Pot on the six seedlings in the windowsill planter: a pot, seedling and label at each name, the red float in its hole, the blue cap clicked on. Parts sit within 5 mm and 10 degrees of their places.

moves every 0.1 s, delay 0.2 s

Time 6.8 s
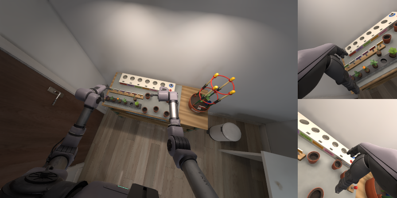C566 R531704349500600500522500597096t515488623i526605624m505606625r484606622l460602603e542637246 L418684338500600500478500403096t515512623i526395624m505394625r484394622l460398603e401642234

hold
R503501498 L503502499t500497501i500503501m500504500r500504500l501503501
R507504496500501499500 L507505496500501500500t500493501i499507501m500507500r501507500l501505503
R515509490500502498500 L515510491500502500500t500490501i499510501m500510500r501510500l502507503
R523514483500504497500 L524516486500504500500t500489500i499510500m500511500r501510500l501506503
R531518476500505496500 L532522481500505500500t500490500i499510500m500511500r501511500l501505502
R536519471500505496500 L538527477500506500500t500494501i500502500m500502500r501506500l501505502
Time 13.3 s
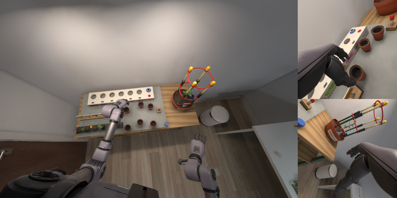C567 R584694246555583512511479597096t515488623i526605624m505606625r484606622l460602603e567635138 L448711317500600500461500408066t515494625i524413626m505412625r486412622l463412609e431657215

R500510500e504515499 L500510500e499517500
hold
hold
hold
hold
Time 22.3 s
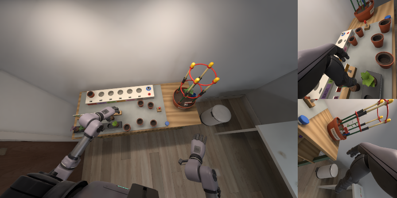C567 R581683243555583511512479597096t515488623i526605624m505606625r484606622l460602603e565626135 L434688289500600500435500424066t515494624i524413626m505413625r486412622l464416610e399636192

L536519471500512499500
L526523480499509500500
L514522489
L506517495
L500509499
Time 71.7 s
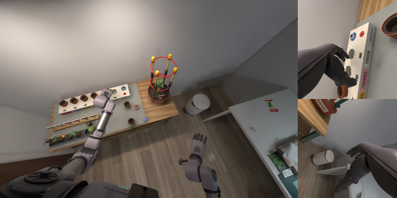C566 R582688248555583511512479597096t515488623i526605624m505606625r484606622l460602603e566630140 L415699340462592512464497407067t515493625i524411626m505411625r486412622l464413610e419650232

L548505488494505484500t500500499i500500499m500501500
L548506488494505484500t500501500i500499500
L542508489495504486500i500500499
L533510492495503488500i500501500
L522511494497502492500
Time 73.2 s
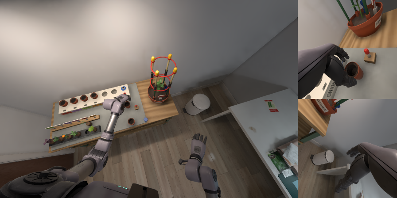C566 R582688248555583511512479597096t515488623i526605624m505606625r484606622l460602603e566630140 L449708331500600500452500412066t515494625i524413625m505413625r486413622l464415610e431652230

Lt500496500i500505500m500505500r500505500l499497498
Lt500496500i500505500m500505500r500505500l499496498
Lt500496500i500505500m500505500r500505500l498492498
Lt500501500i500499500m500505500r500505500
Lt500497500i500501500m500501500r500504500
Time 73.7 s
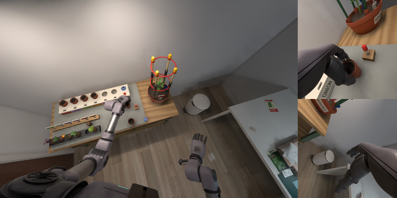C566 R582688248555583511512479597096t515488623i526605624m505606625r484606622l460602603e566630140 L449712331500600500452500412053t515489625i523421625m505421625r486421622l465420611e431652231

Lt501491499i500504499
Lt501485498i499507499m500501499
Lm500503499
Lt500487499i499509500m500506499r500502500
L500499500t501488499i499509499
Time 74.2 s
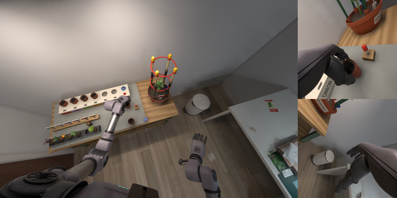C566 R582688248555583511512479597096t515488623i526605624m505606625r484606622l460602603e566630140 L449712331500600500452500412051t515487624i523421625m505421625r487426622l464413610e431652231

L500496500
L499491501m500505499
L494483503
L487476506
L477471511
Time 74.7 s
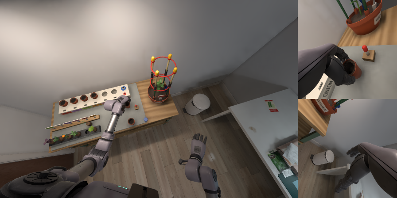C566 R582688248555583511512479597096t515488623i526605624m505606625r484606622l460602603e566630140 L449709331500600500452500412050t515487624i523422625m505422625r487428622l464413610e430652231

L468468516
L460473519
L454481521500500501500
L453487522
L453489523
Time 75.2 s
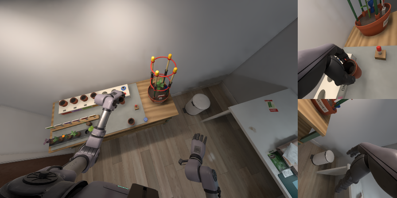C566 R582688248555583511512479597096t515488623i526605624m505606625r484606622l460602603e566630140 L434696338500600500452500412050t515487624i523422625m505422625r487428622l464413610e412648238

L452489523501500500500
L451490523
L452493522
L455497521
L461504518
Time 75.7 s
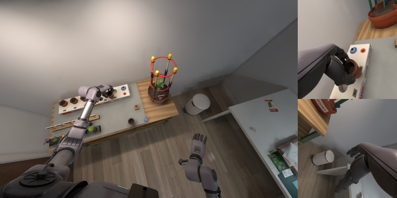C566 R582688248555583511512479597096t515488623i526605624m505606625r484606622l460602603e566630140 L410690349499600501452500412050t515487624i523422625m505422625r487428622l464413610e396637249

L471510514501500501500
L483513507
L492511503
L498506501
hold
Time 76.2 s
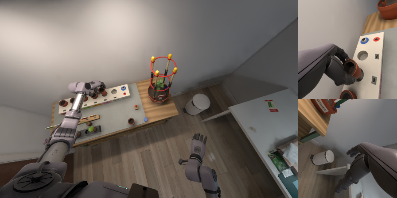C566 R582688248555583511512479597096t515488623i526605624m505606625r484606622l460602603e566630140 L394694357499600501452501412050t515487624i523422625m505422625r487428622l464413610e395632257

hold
L499502500499500499500
L499506501499500497500
L499514501
L500520501t502486498
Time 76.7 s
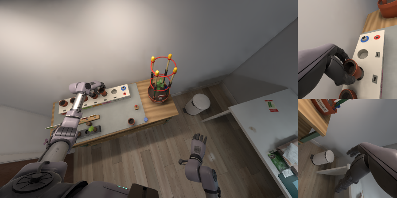C566 R582688248555583511512479597096t515488623i526605624m505606625r484606622l460602603e566630140 L394695357500600501452501412050t515487624i523422625m505422625r487428622l464413610e396632259

L500523500
L500520500t502490499i499506499m500503499l500499500
L500513500t500497500i500502500m500501500
L500506500t499501500i500501500m500499500
Li500499500r500499500
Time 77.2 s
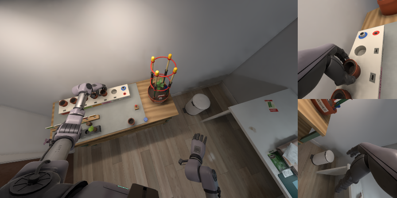C566 R582688248555583511512479597096t515488623i526605624m505606625r484606622l460602603e566630140 L394705357501600501452501412050t515487624i523421625m505422625r487428622l464413610e400632263

Lt500501500m500499500r500498500l500499500
Lt500501500i500499500m500499500
Lt500503500i500497500m500497500r500496500l499497499
Lt500506500i501493500m500492500r499491500l499494498
Lt500504500r499488500
Lr499490500
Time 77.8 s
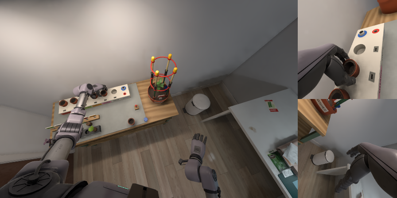C566 R582688248555583511512479597096t515488623i526605624m505606625r484606622l460602603e566630140 L394706357501600501452501412059t514492624i524417625m505417625r486422622l463409609e400632263

L501500500l500499500
Ll500501500
Lt501500500l500502501
Ll500502501
Ll500502501
L500497500l501503501
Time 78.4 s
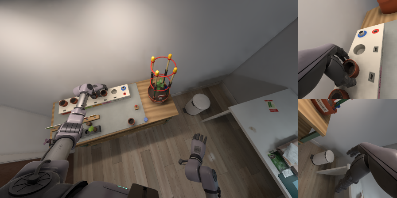C566 R582688248555583511512479597096t515488623i526605624m505606625r484606622l460602603e566630140 L394706357501600501452501412066t515494624i524413625m505413625r486413622l462407608e400632263

L500491500
L502483498
L507475493500502500500l500501500
L516476484500504500500
L528484473500506500500
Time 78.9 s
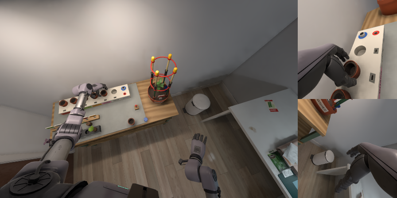C566 R582688248555583511512479597096t515488623i526605624m505606625r484606622l460602603e566630140 L395701357501600501452501412066t515494624i524413625m505413625r486413622l463411609e397633258

L537494465500508499500
L541501460499509499500
L541504461499509500500
L542506461500509500500
L543506460500509500500
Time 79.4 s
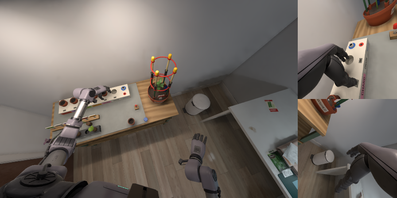C566 R582688248555583511512479597096t515488623i526605624m505606625r484606622l460602603e566630140 L410696341501600501442501419066t515494624i524413625m505413625r486413622l463412609e393638240

L541506460499509500500
L541505462499509500500
L542505461499510499500
L542505461500510499500
L541505461500509500500
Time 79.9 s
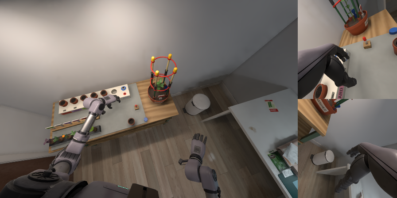C566 R582688248555583511512479597096t515488623i526605624m505606625r484606622l460602603e566631140 L432698321500600500429500429066t515494624i524413625m505413625r486413622l463412609e402645224

L541505461499509500500
L542505461499509500500
L539507463500509500500
L534509468500507500500
L526511476499506500500
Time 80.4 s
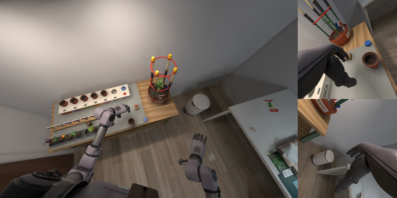C566 R582688248555583511512479597096t515488623i526605624m505606625r484606622l460602603e565631140 L453701301500600500419500442066t515494624i524413625m505413625r486413622l463412609e423651208

L517511485499504500500
L507509493
hold
hold
hold
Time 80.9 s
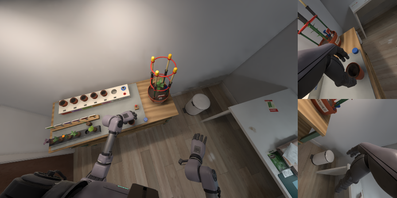C566 R582688248555583511512479597096t515488623i526605624m505606625r484606622l460602603e566630140 L462706292500600500415500448066t515494624i524413625m505413625r486413622l463412609e433651202

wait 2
L499503500
L499507500t500498500i500503500m500502500r500502500l501503500
L499514500t500494500i499506500m500505500r500505500l501506500
L500517500l501506500
L500513500t500495500i499505500m500505500r500505500l501506500
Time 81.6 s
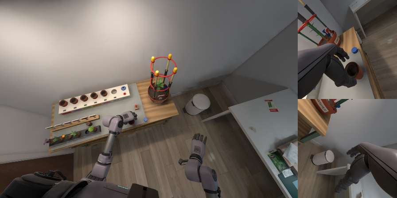C566 R582688248555583511512479597096t515488623i526605624m505606625r484606622l460602603e566630140 L462708292500600500415500448064t515493624i524414625m505414625r486414622l464414609e433651202

Lt500496500i500505500m500505500r500505500l501506500
Lt500496500i500505500m500505500r500505500l501506500
Lt500501500i500499500m500505500r500505500l501506500
Lt500498500i500501500m500501500r500505500l500502500
Lt500492500i500503500
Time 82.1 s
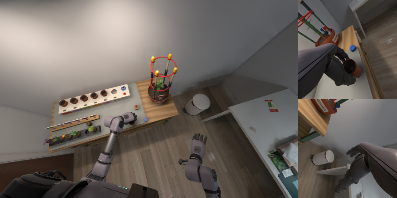C566 R582688248555583511512479597096t515488623i526605624m505606625r484606622l460602603e566630140 L462712292500600500415500448053t515489624i523421625m505421625r486422622l466424609e433651203

Lt501486499i500506500m500501499
Lt501486498i500507499m500503499
Lt501486498i499509499m500506499r500501500l500501500
L500495500r500502500l500502500
L499489502
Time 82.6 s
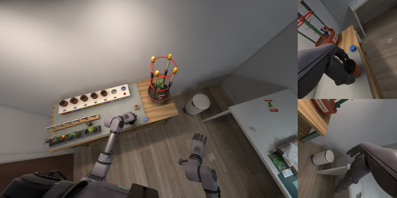C566 R582688248555583511512479597096t515488623i526605624m505606625r484606622l460602603e566630140 L462712292500600500415500448051t515486624i523420625m505420625r487426622l466425609e433651203

L495481509500497500500
L488477518500492500500
L479479532501487500500
L472484542500482500500
L469487548500480500500
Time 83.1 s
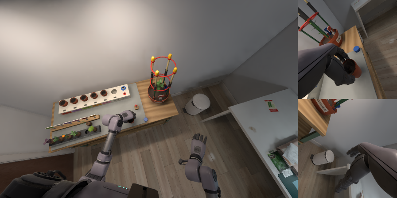C566 R582688248555583511512479597096t515488623i526605624m505606625r484606622l460602603e566630140 L459704297500600500419500442050t515486624i523420625m505421625r487428622l466427609e428651206

L468487549500480500500
L468487548501480500500
L468487549501479501500
L468488549501479501500
L469487549501479500500
